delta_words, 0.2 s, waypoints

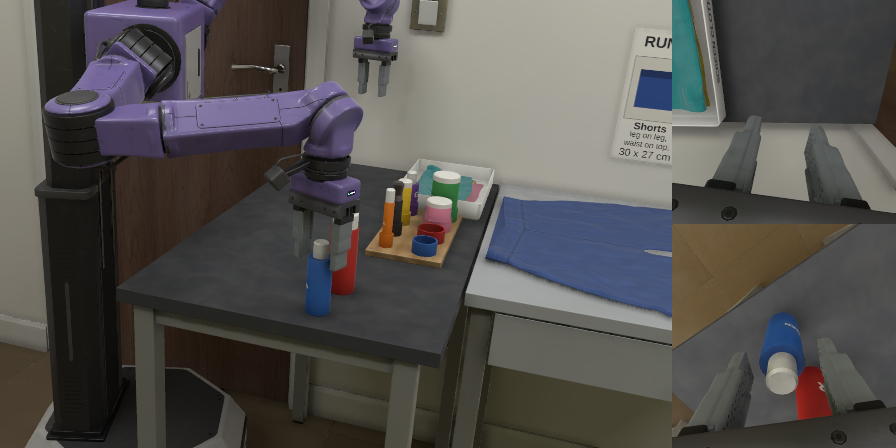R 5 423 1024, 0 100 0, -78 0 63, 58. L 108 305 1787, 0 100 0, -89 0 45, 40. Base. Camera 517, 2 34 94, 100 -7 0

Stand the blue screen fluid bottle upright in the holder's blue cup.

R down 24 tipaway 0 L right 0 B500500500
